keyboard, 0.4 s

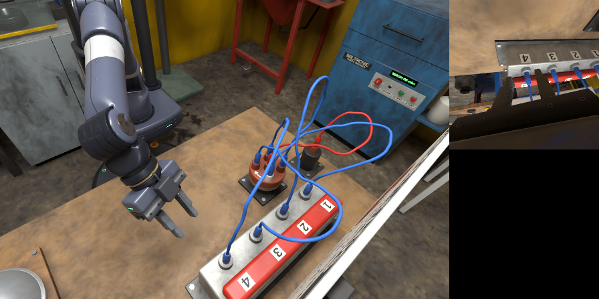R -46 487 236, 54 79 -28, 47 -2 88, 40. Base. Camera 661, 5 74 67, 100 -7 0

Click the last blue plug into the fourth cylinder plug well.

> a43 r29 w29 k3 l6
